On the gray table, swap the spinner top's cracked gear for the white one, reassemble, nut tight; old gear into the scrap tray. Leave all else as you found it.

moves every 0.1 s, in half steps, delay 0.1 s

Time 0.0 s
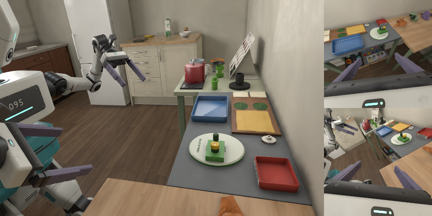C524 R438578359536554576566543438128e361594298 L462576482557566451445486418128e390591547

hold
R500496500 L500496500
R500486500e500486500 L500486500e500486500
R500472500e500470500 L500472500e498470499
R500458500e500460500 L500460500e500460500
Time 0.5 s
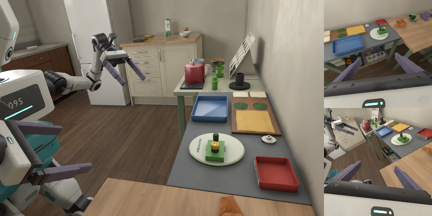C524 R438577359536554576566543438128e361593298 L462575482557566451445486418128e390590547

R500450500e503454500 L500450500e504454501
R500448500e503452500 L500448500e506450502
R500456500e503458500 L500456500e502456501
R500466500e500464500 L500464500e500464500
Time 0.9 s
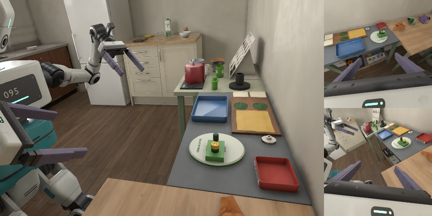C524 R438566359536554576566543438128e362583298 L462564482557566451445486418128e391580547

R500464500e500464500 L500464500e500464500
R500466500e497464500 L500466500e498466499
R500460500e500460500 L500460500e500460500
R500462500e500462500 L500462500e500462500
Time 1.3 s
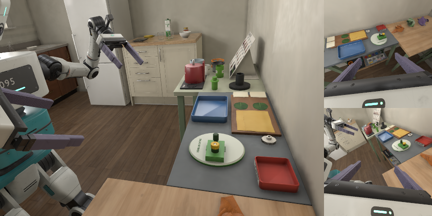C524 R438557359536554576566543438128e362575298 L462555482557566451445486418128e391571547

R500464500e500464500 L500464500e498464499
R500462500e499462502 L500462500e498462499
R500466500e497462500 L500466500e496464499
R500478500e494472500 L500478500e493474499
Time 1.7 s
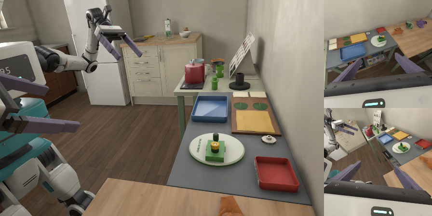C524 R438548359536554576566543438128e362566298 L462546482557566451445486418128e391563547

hold
R500498500 L500498500
hold
hold
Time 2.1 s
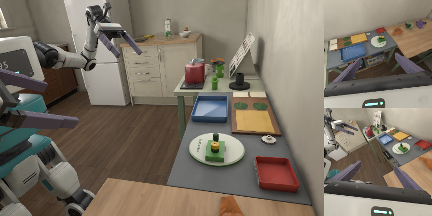C524 R438547359536554576566543438128e361563298 L462545482557566451445486418128e390560547

hold
hold
B500500504
B500500512
B500500520
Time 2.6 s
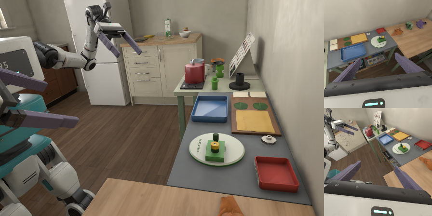C524 R438546359536554576566543438128e361563298 L462544482557566451445486418128e389559547

B500500528
R502500501 L499500502 B500500536
B500500543
R500498503 B500500549
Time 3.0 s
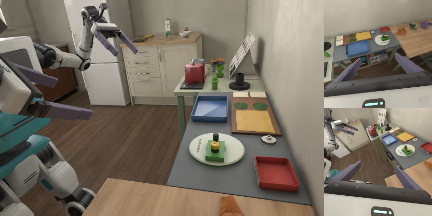C524 R443546368529554579571543444128e372563301 L457544493561566456452486413128e379560551

B500500556
B500500562
L499500502 B500500566
B500500570
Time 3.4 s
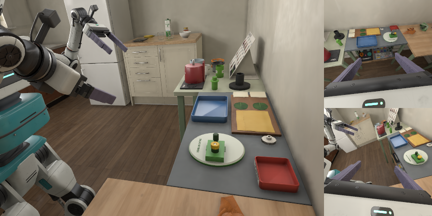C524 R450546384517554582578543455128e393562308 L445544509567566465465486407128e357560556

R500500500 B500500574
B500500577
B500500579
B500500581
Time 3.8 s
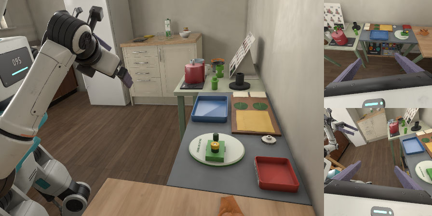C524 R457546413496554584587543476128e417562323 L420544533574566483490486402128e326560556

B500500581
B500500580
B500500578
R500500500 B500500576
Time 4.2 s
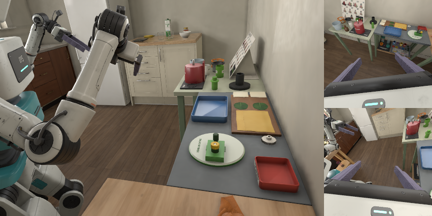C524 R455546443475554580590543499128e440562346 L390544550576565502515486402128e294560549

B500500573
B500500569
B500500565
B500500560
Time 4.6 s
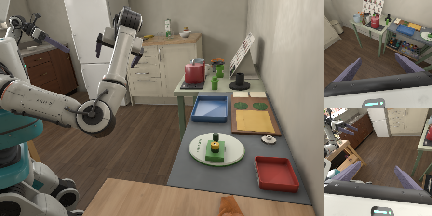C524 R448546469458554573588543519128e455562371 L360544558573565519536486408128e267560535

B500500553
B500500547
B500500540
R501500498 L502500501 B500500533
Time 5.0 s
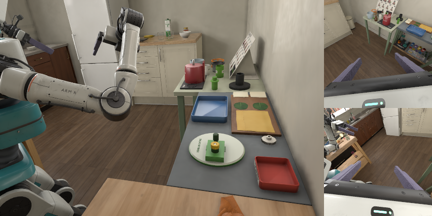C524 R439546487446554564584543534128e462562391 L337544560569565531552486415128e249560521

B500500525
L503500500 B500500517
R501500498 B500500509
B502500500
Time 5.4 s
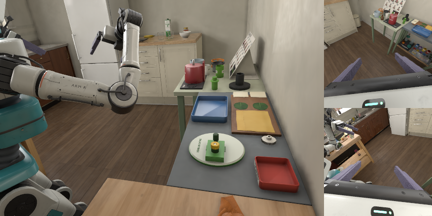C524 R433546494441554560581543541128e465563401 L326544559566566537558486420128e241560514

B507500489
B514500479
R504500501 L504500501 B521499469
R503500500 B528499459
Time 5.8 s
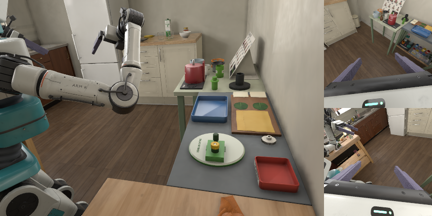C524 R437546494443554562582543538128e466563400 L332544562567565535556486418128e246560519

L504500501 B534499450
B540498442
R503502500 B544497435
L503500500 B547497430
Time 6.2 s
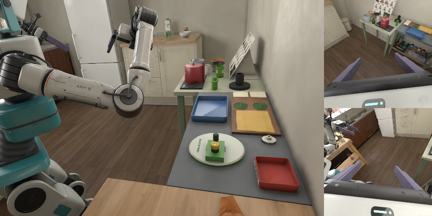C524 R457546488453554569587543525128e471562391 L364544572571566524543486411128e271559542

R501500498 B550497426
B552496424
B552496423
B551496424
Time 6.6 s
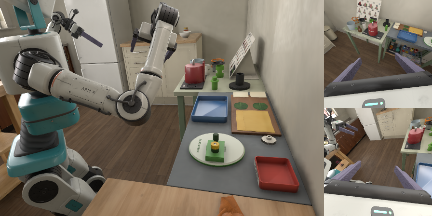C524 R485546475470554578590543505128e477562377 L413544577575566508522486403128e316559569

B550496426
B547497430
B544498435
B539498442
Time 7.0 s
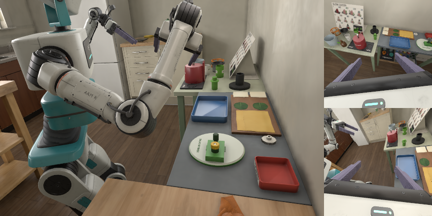C524 R510546455488554583589543485128e479562361 L463544571575566490499486401128e367559585

B534498450
B528499459
B521499468
L496500502 B514500479
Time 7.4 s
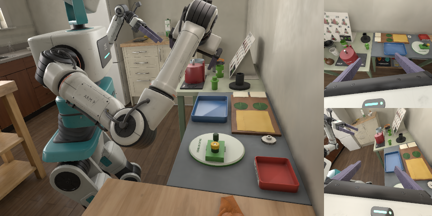C524 R524546438502554584585543471128e479562351 L497544560572566479484486402128e404559590

R499498502 B507500490
R499500504 L496498502
hold
hold
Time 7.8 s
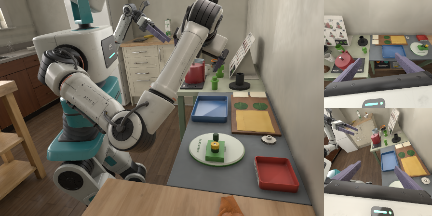C524 R528546433505554584584543467128e479562348 L504544556571566476480486403128e413559590

hold
hold
hold
Le514512499
Le527518497
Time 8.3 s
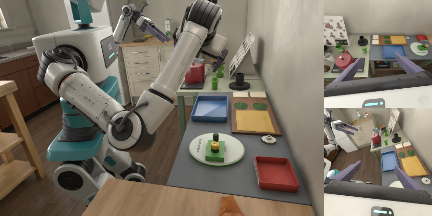C524 R527546434505554584584543467128e479563348 L504544557571566476480486403128e413559590

Le527518497
Le524514497
R500502500500502500460 L500502500500500500460e522514496
R504508495499508504460 L508510499497500500460e512514495
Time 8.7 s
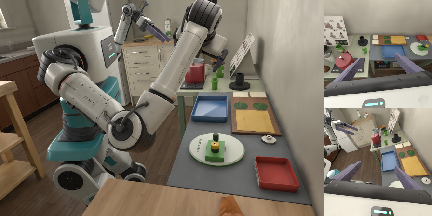C524 R527546434505554584584543467128e479563348 L504544557571566476480486403128e418563589

R506516490495514509460 L518524497493500502460
R508524485491522513500 L532546494489500504460
R510530482491528516460 L545566489482500505466
R511536478491530516460 L554576478478502507500
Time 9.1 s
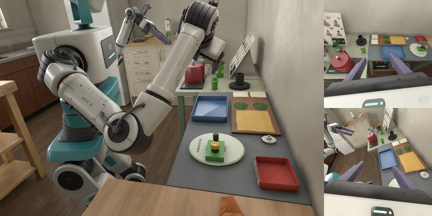C524 R528549432510558581577547457098e477562346 L508550556570565472480481404088e419567587

R511540475490530518460 L560578465479504506500
R511540475490532518477 L559574451480508504500
R513542477490532518500 L557568438482510505500
R510542477490530518500 L553560427488514505500
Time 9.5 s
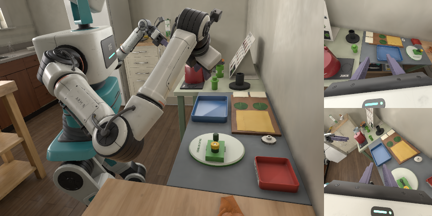C524 R531558427521565573558552437036e472562341 L521567548566563459478465409064e419571585

R510540477490530518500 L549552418493516502500
R510540477490530518500 L545544409494518500500
R510538477490530518500 L541540405494518500500e560480505
R509538478490530518500 L536534404498518499500e569510488
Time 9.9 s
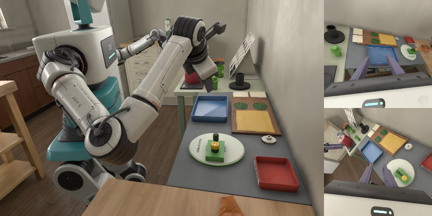C524 R533567421527574562533553422036e470561339 L532579530558562447468458415064e427565588

R506538481490530518500 L532528400500520497500e576526477
R506536481490530515500 L527524396503520497500
R506536481490530515500 L521522394504520495500
R503536481490532518500 L516518391505522494500
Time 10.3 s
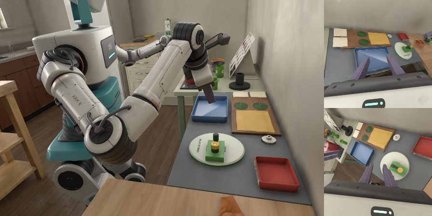C524 R535576417530582549507549413036e470561339 L539586508550562440456458421064e443570584

R505534483490532518500 L513516391508522494500
R505532483490530518500 L509516393511524494500
R503534484490530518500 L503514394512524492500
R502534486490530518500 L497514394512524489500
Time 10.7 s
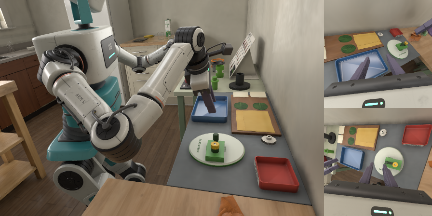C524 R536583413528589535479541411036e473560341 L541590484541564435441465427064e460578571

R501530487490530518500 L492514394512524489500
R501530487490530518500 L491514401515524489500
R499530489491530516500e517496515 L489514410518524486500
R499528489491532516500e516486512 L486516419520524483500
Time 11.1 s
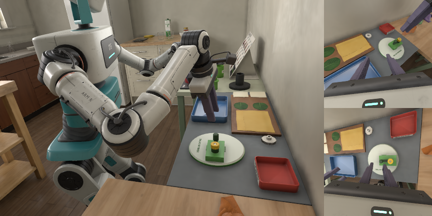C524 R536591410522595522454530417036e477561345 L540594461534568435426478437064e473580557

R498528490490532518500e518478510 L485520426520524483500
R497528492490530518500e521478513 L491532434516522485500
R497526492490530518500e519478512 L496546441512516489500
R498524493490530518500e521472513 L501560448507508495500
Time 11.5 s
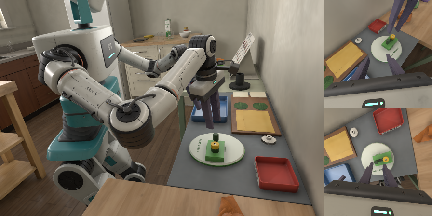C524 R536597408513599510432517429036e481557347 L537599444532573440414496450064e481580544

R497524495490528515500e519474514 L506568454
R495520496492524512500e515484513 L507556471498500499500
R497514497494518510500e512486511 L505534486
R497506500498510506500 L502516494500500500500
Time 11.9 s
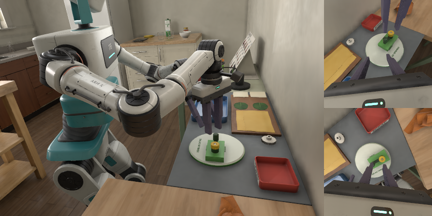C524 R535602406503600501417503445036e485552350 L538612434531574441412500453064e481584536

hold
R500500500500500500500 L500500500
hold
hold
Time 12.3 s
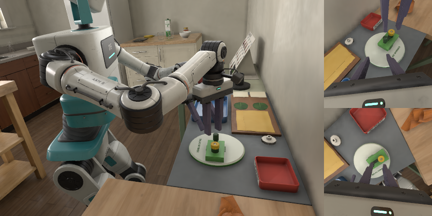C524 R535603406500600500414500448036e486551351 L538614433531574441412500453064e481584536

hold
R501500487 L502500489500502500500
R501502474 L506502476500504500500
R501504469 L505502470500504500500
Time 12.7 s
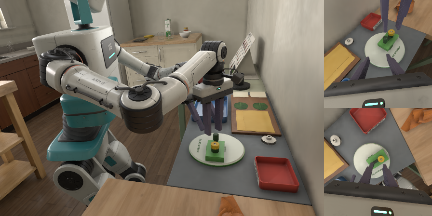C524 R535603405500600500414500448036e485551351 L539614432531574441412500453064e481584535

R501502472 L505502473500504497500
R502500483 L503500484
L501500496500500500500
hold
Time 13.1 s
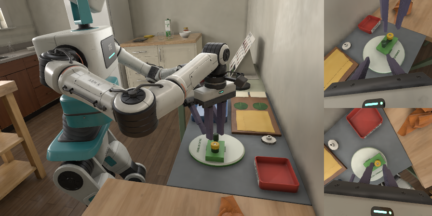C524 R535603400500600500414500448036e483551348 L540615427530574440410500456064e483584530

hold
hold
R500504500500508500500 L500512500
R500508500500516500500 L500524500
R500514500500522500500 L500532503
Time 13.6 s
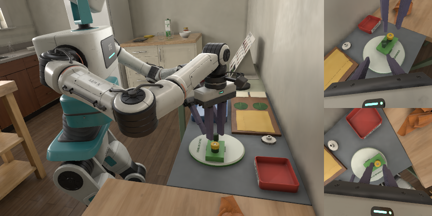C524 R535604400500600500413500450036e483551348 L540616427530574440410500456064e483584530

R502518501500528500500 L500532503
R500518503500532500500 L499528502
R499518502500534500500 L499522502
R500518500500532500500 L500522503
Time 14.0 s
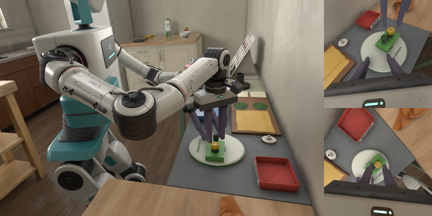C524 R535607400500600500405500469036e483553348 L540622427530574440410500456064e481586531

R501520498500532500500 L499528504
R503520500500532500500 L499530504
R502518501500530500500
R502516501500526500500
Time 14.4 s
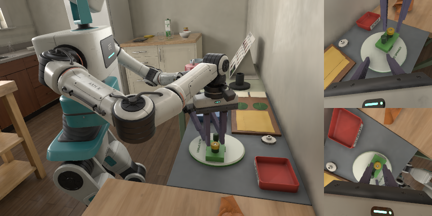C524 R535611400500600500400500494036e482555348 L540622427530572438410500456064e480587531

R503512500500518500500
R503506500500508500500
hold
hold
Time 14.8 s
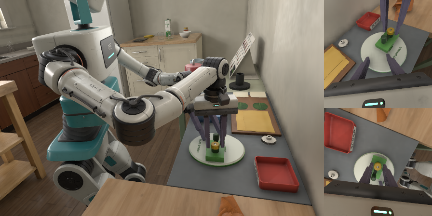C524 R535613400500600500400500508036e482556348 L540622427530572438410500456064e480587531

R501502498
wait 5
R504502498
hold
hold
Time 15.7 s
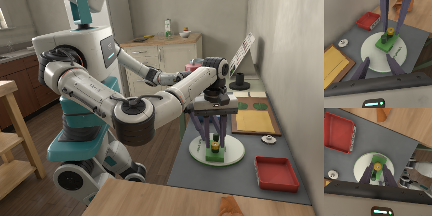C524 R535614400500600500400500508036e482556348 L540622427530572438410500456064e480587531

hold
R503502500
R504502498500502500464
hold
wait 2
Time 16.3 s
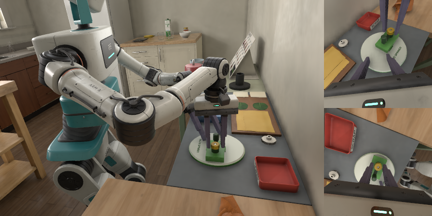C524 R536614400501600500400501509036e482556348 L540622427530572438410500456064e480587531

hold
hold
R503502500500496500500
R503502500500484500500
R503502500500468500500
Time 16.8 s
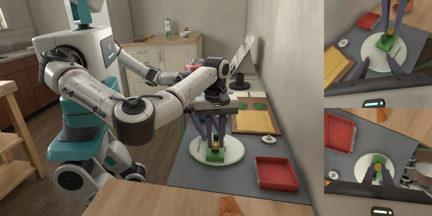C524 R535614400500600500400500508026e482556348 L540622427530572438410500456064e480587531

R504502498500456500500
R504502498500446500500
R504502498500426500500
R504502498500406500500
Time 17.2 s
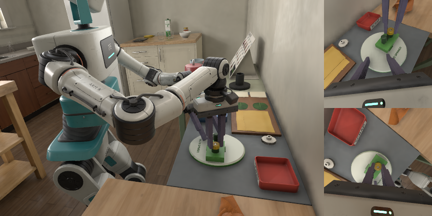C524 R535614400500600500403500476025e482556348 L540622427531572438410500456064e480587531

R504502498500398500500
R503502497500398500500
R503502497500398500500
R503502497500396500500
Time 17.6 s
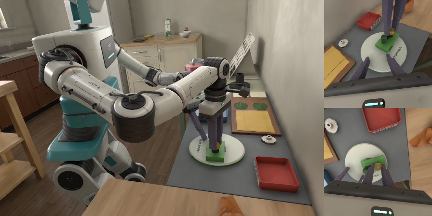C524 R535614400500600500437500422025e482554348 L540622427531572438410500456064e480587531

R503502497500396500500
R503502497500398500500
R503502497500398500500
R503502497500396500500
